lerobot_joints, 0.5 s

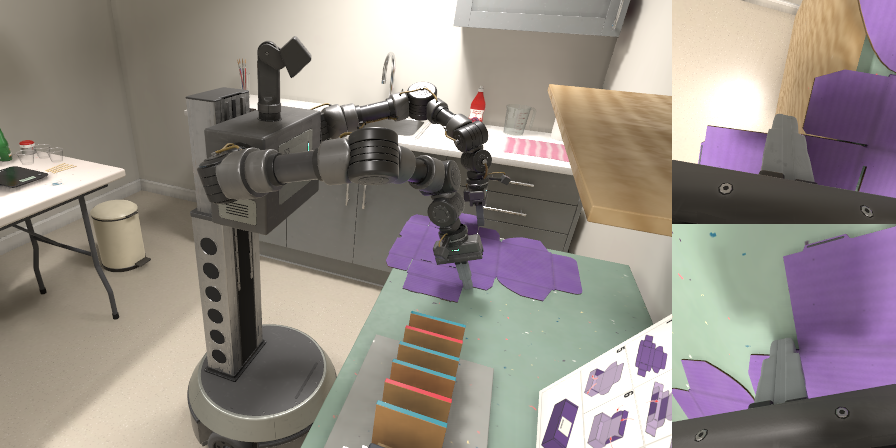R joints 110 6 -122 84 -58 -1 79, 655 -88 875, 40 -1 -91, -91 0 -40, 0. L joints 110 32 -123 83 -58 10 -38, 656 305 873, 26 -5 -96, -2 -100 5, 0. Torso joints 625. Base. Camera 651 -1079 1491, -30 84 -45, 93 36 5
{"right_j1.pos": 109.9, "right_j2.pos": 5.7, "right_j3.pos": -121.7, "right_j4.pos": 84.1, "right_j5.pos": -58.4, "right_j6.pos": -0.9, "right_j7.pos": 79.4, "right_grip.pos": 0, "left_j1.pos": 110.0, "left_j2.pos": 32.4, "left_j3.pos": -123.1, "left_j4.pos": 82.9, "left_j5.pos": -57.9, "left_j6.pos": 9.8, "left_j7.pos": -38.4, "left_grip.pos": 0, "t1.pos": 624.5, "forward.pos": 0.0, "left.pos": 0.0, "turn_left.pos": 0.0}

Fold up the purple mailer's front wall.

{"right_j1.pos": 113.0, "right_j2.pos": 8.2, "right_j3.pos": -119.7, "right_j4.pos": 86.3, "right_j5.pos": -59.7, "right_j6.pos": 0.7, "right_j7.pos": 79.3, "right_grip.pos": 0, "left_j1.pos": 112.2, "left_j2.pos": 31.2, "left_j3.pos": -122.5, "left_j4.pos": 81.2, "left_j5.pos": -59.8, "left_j6.pos": 12.4, "left_j7.pos": -39.8, "left_grip.pos": 14, "t1.pos": 624.4, "forward.pos": 0.0, "left.pos": 0.0, "turn_left.pos": 0.0}
